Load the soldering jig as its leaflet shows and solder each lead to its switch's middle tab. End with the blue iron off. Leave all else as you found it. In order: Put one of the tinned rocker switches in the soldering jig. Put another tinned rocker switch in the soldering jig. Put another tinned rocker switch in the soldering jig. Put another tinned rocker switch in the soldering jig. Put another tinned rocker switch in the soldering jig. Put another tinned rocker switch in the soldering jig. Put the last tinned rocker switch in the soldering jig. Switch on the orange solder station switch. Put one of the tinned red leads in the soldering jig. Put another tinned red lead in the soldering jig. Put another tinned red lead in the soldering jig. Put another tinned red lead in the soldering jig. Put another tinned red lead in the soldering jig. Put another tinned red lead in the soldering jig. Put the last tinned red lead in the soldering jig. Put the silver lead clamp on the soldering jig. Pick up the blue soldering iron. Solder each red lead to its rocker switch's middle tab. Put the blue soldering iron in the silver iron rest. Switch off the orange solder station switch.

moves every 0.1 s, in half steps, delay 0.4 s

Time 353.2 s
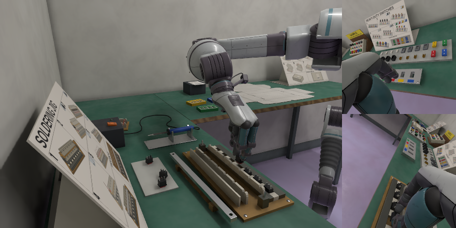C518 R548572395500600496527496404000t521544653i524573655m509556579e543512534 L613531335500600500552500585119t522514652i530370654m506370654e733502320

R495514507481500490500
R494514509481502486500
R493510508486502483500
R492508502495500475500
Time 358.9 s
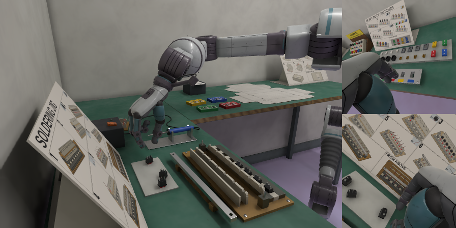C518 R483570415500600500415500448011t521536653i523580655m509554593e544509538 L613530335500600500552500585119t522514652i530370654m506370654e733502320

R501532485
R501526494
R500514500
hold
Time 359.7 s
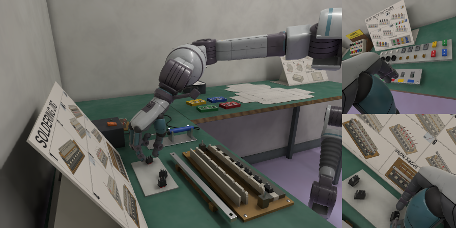C518 R483578409500600500415500448011t521536653i523580655m509554593e543513533 L613531335500600500552500585119t522514652i530370654m506370654e733502320

Rt500505500
Rt500505500i501494500
Rt500504500i501494500
Rt500501500i500498500
Rt501507498i501492497m500500498
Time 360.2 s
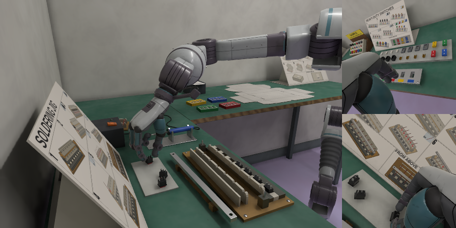C518 R483578409499600500415500448006t521539653i524576655m509554593e543513533 L613531335500600500552500585119t522514652i530370654m506370654e733502320

Rt501513496i502486495m500499496
R500498500t502518494i503483493
R500484500t502517494m500500496
R502466500t502518494i503482494m500500496
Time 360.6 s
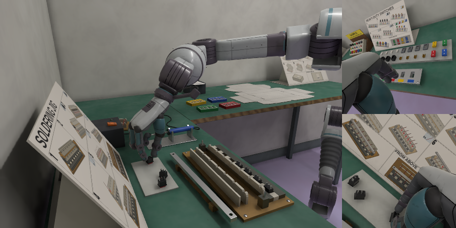C518 R483578409499600500415499448003t521541654i524573656m509554593e543513533 L613531335500600500552500585119t522514652i530370654m506370654e733502320

R510450500500494500500m500500496
R524444499500486500500m500500496
R551456497498468500500
R578474494498452500500t503517495m500500496
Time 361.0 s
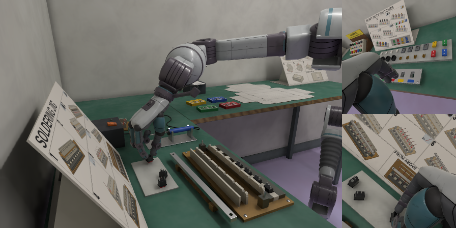C518 R483576409499600500415499448000t521543653i524572655m509554588e543513533 L613531335500600500552500585119t522514652i530370654m506370654e733502320

R595490494498444500500
R601496493498440498500m500500496
R601500495498438498500
R603502492498436498500m500501498
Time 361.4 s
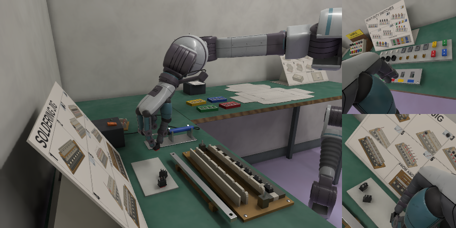C518 R491566409499600499425499434000t520543653i524572655m509554584e544510536 L613531335500600500552500585119t522514652i530370654m506370654e733502320

R603502492498436498500
R603502492499438496500
R599502493499438496500
R596504492498440498500
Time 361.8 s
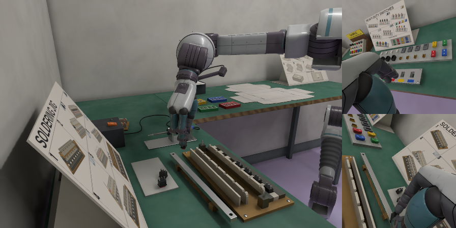C518 R512565407498600498460497408000t520542653i524571655m509554579e546507544 L613531335500600500552500585119t522514652i530370654m506370654e734502320

R578512494498452498500
R560522495500464498500t504518495i503483494m500501500
R534532497502478498500
R512534499
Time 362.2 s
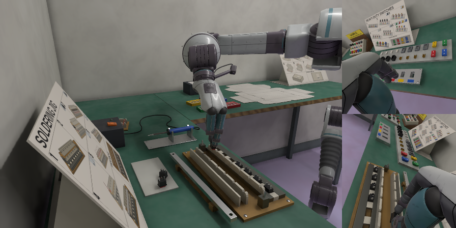C518 R534565405499600496505496400000t520542653i524571655m509555579e547506545 L613531335500600500552500585119t522514652i530370654m506370654e733502320

R500522500
R500508500500500498500
hold
hold
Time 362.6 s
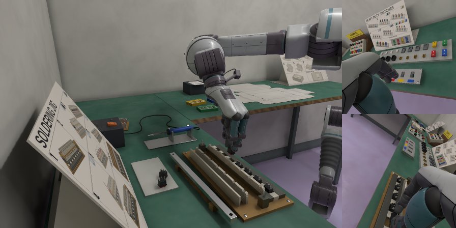C518 R545570404500600496527496404001t521543653i524572655m509556579e546508542 L613531335500600500552500585119t522514652i530370654m506370654e733502320

R499508504489500496500
R496514509478500490500
R494514511477502487500
R495510507484502483500
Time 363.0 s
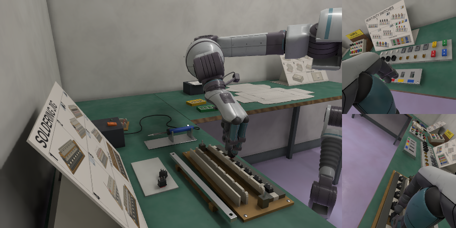C518 R545572404501600496527496404001t521543653i524572655m509556579e546509542 L613530335500600500552500585119t522514652i530370654m506370654e733502320

R494508501493500477500
R491506496500498469500
R489504494501498467500
R487504497500498469500e489510478
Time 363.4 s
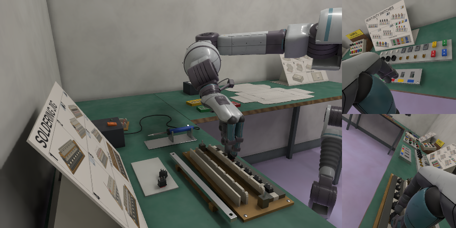C518 R544574405508598483526481405001t521543653i524572655m509556579e548507547 L613530335500600500552500585119t522514652i530370654m506370654e734502320

R488504503493498479500e496502489
R491504504488500490500e504498507
R500504508489504504500
R506500509490504521500
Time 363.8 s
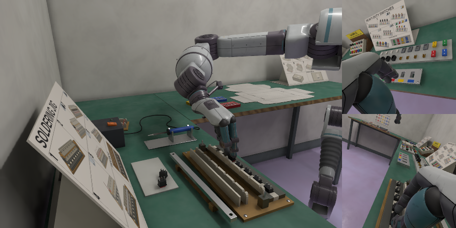C518 R543575404529594481522474406001t521543653i524572655m509556579e547509545 L613531335500600500552500585119t522514652i530370654m506370654e734502320

R511498504498502529500
R512502499506502529500
R509504496511502524500
R507504494513502522500
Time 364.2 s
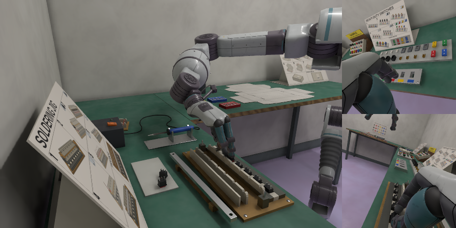C518 R542575405531591474520467408001t521543653i524572655m509556579e547508545 L613531335500600500552500585119t522514652i530370654m506370654e734502320

R505502495510500516500
R505500497506500511500
R502500500503500505500
R502500500
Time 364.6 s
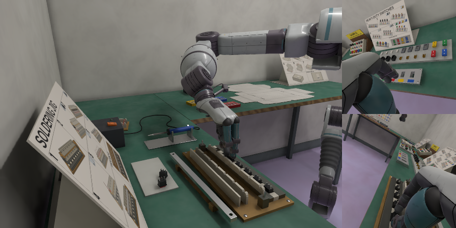C518 R544576405512597478525476406001t522543653i524572655m509556579e549506548 L613531335500600500552500585119t522514652i530370654m506370654e734502320

hold
hold
Rt503513496i502487496
Rt501504499i501496499
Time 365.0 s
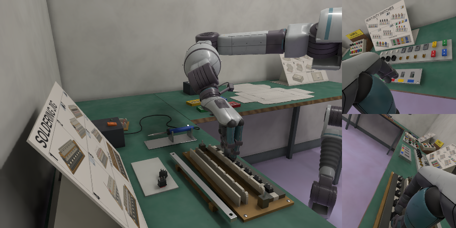C518 R544577405505598483526482405001t522543653i524572655m509556579e548506547 L613530335500600500552500585119t522514652i530370654m506370654e733502320

Rt500499500i500501500
hold
Rt500499500
Ri500500499
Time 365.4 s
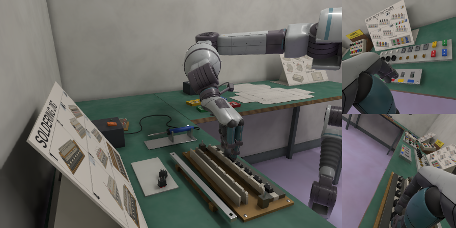C518 R544576405506598483527482405001t522543653i524572655m509556579e548506547 L613531335500600500552500585119t522514652i530370654m506370654e734502320

Rt500497500i500503500
Rt500494499i499508499m500499503
Rm500499504
Rt500498500i499504500m500499509
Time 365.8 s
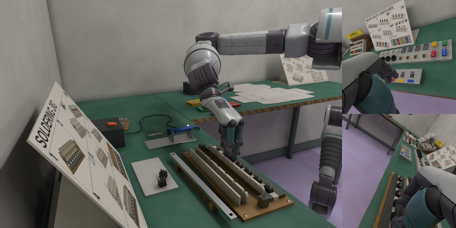C518 R544577405506598483527482405004t522540654i524574656m509556579e548506547 L613531335500600500552500585119t522514652i530370654m506370654e734502320

R500498500i499500500m500500505
R498486500500502500500m500500503
R493472497500506500500i500499500m500500503
R478462490502520500500
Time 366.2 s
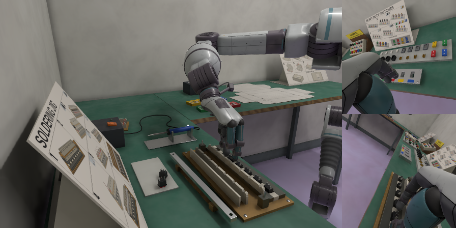C518 R544576405506598483527482405012t522535653i524581654m509555582e548506547 L613531335500600500552500585119t522514652i530370654m506370654e734502320

R459464482505536497500
R444474475505550497500m500500503
R435488471506556499500
R433496471508558498500m500500503
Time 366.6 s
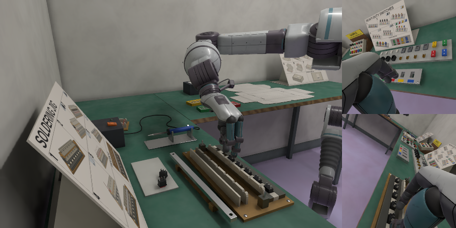C518 R543573404505598483523482404011t522536653i523580655m509554588e548506548 L613531335500600500552500585119t522514652i530370654m506370654e734502320

R433496471508558498500
R430496470506560499500
R431496472506560499500
R433498471508560500500e481522441
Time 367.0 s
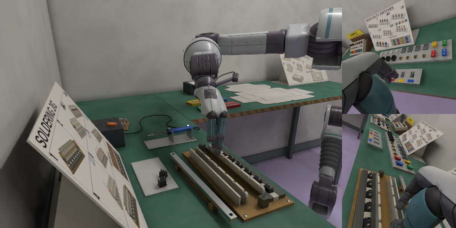C518 R531568400502599486487487402011t522536653i523580655m509554591e547506545 L613530335500600500552500585119t522514652i530370654m506370654e734502320

R430498470508560500500e480518433
R430496470508558500500e480522427
R433498471508558500500
R437500473508554500500
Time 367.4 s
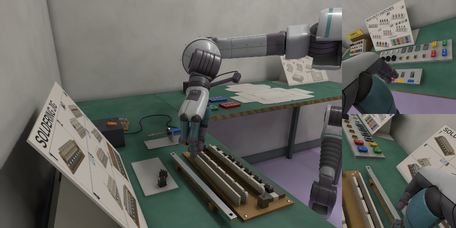C518 R516567394500600491446493416011t522536653i523580655m509554593e544511537 L613530335500600500552500585119t522514652i530370654m506370654e734502320

R446506477508548500500
R466516485506530501500
R484524493502514502500
R494518499
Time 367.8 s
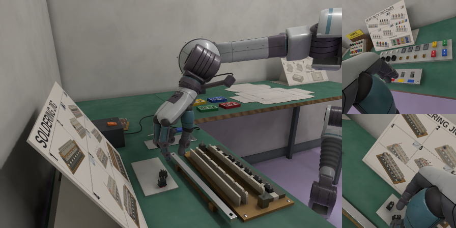C518 R501566388500600496416498446011t522536653i523580655m509554593e540516522 L613530335500600500552500585119t522514652i530370654m506370654e733502320

hold
hold
hold
R499508488
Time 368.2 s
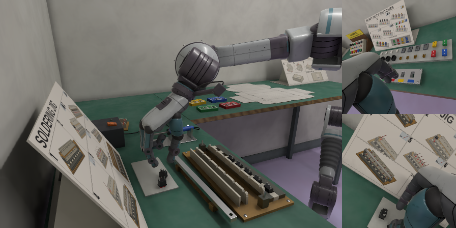C518 R495570386500600499407500463011t522536653i523580655m509554593e538520511 L613531335500600500552500585119t522514652i530370654m506370654e733502320

R499516476502502500500
R498526472
R497530476
R501530485
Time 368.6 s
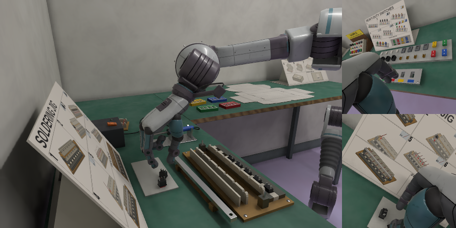C518 R494570385499600499407499463011t522536653i523580655m509554593e538520510 L613530335500600500552500585119t522514652i530370654m506370654e733502320

R501524496
R500514500
hold
hold
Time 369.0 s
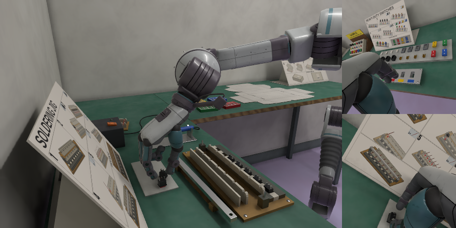C518 R494576380500600500407500464011t522536653i523580655m509554593e538523505 L613531335500600500552500585119t522514652i530370654m506370654e733502320

hold
Rt500504500i500496500
Rt500505500i501495500
Rt500505500i501495500
Rt500505500i501495500
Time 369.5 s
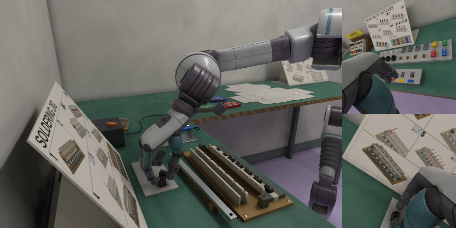C518 R494578380500600500407500464011t522536653i523580655m509554593e538524504 L613531335500600500552500585119t522514652i530370654m506370654e733502320

Rt499505500i500495500
Rt500502499i500497499
Rt501508497i501491497m500500498
Rt502515495i503485495m500499496
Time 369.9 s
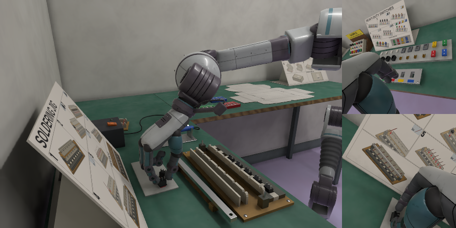C518 R494578380500600500407500464004t522541653i524575655m509554593e538524504 L613531335500600500552500585119t522514652i530370654m506370654e733502320

R500492500t502517494i503484494
R500478500t502517494i503483494m500500496
R503460503500496500500t502517495m500500496e497480507
R508446507500492500500m500500496e497474515
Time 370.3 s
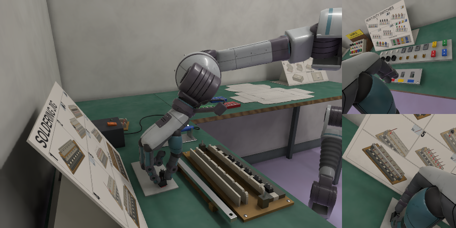C518 R494578380500600500407500464001t521542653i524573655m509554592e538524504 L613531335500600500552500585119t522514652i530370654m506370654e733502320

R522446518500480500500m500500496
R546462531500462500500
R558478543498448500500m500500496
R563492548498442498500
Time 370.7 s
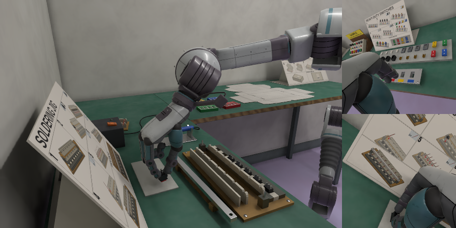C518 R495572380500600500408500462000t521543653i525573655m509554586e538523505 L613531335500600500552500585119t522514652i530370654m506370654e733502320

R566500549498440498500m500501497
R565502547498440498500
R565502547498440498500
R565500547498440498500t503517494m500501499
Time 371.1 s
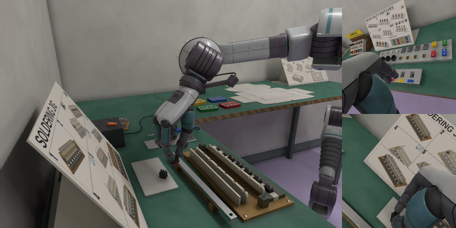C518 R504565387498600500423498437000t521543653i525573655m509554582e539517517 L613531335500600500552500585119t522514652i530370654m506370654e734502320

R566500549497440497500
R563500548497440497500
R563502548500440498500
R563502546500440498500
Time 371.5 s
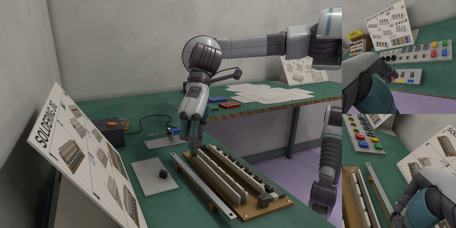C518 R520565398498600498462497407000t521543653i525573655m509555580e544510538 L613531335500600500552500585119t522514652i530370654m506370654e734502320

R558508541500446498500
R546520533499458496500
R529528522499472496500
R514534509502486498500
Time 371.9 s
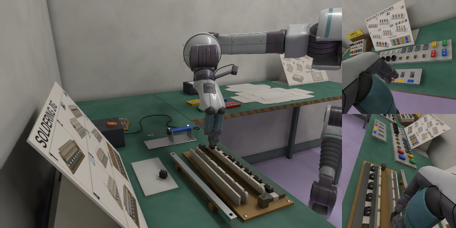C518 R532565407499600496500496400000t521544653i525573655m509556579e547506546 L613530335500600500552500585119t522514652i530370654m506370654e734502320

R505528503
R500514500t504517495
hold
hold
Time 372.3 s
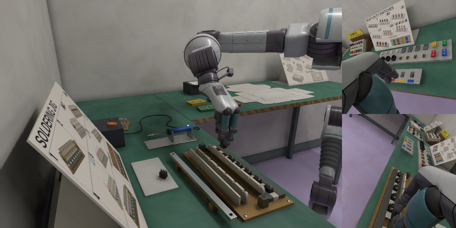C518 R541569413500600495526495404000t521544653i525573655m509556579e549503550 L613530335500600500552500585119t522514652i530370654m506370654e734502320

R499508504491502496500
R497514507482504492500
R495514507481504488500
R493510506486502483500
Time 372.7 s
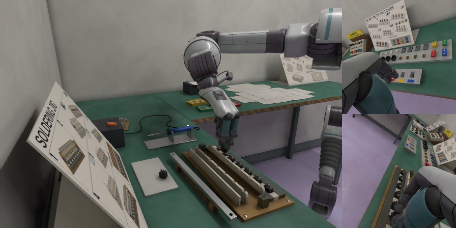C518 R541572413501600496527496404000t522543653i525573655m509556579e549504549 L613531335500600500552500585119t522514652i530370654m506370654e733502320

R494510501495500475500
R493506497500498469500
R489504496501498467500
R487504499500498469500
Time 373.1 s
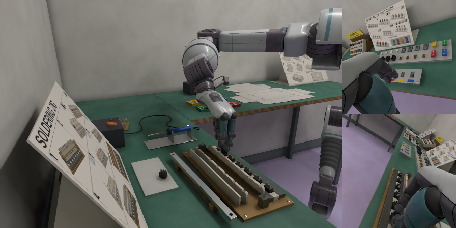C518 R541574414507599485524484404000t522543653i525573655m509556579e551502553 L613530335500600500552500585119t522514652i530370654m506370654e733502320

R490504500493500477500
R493504504488502490500
R500502508487502507500
R506500509490504521500
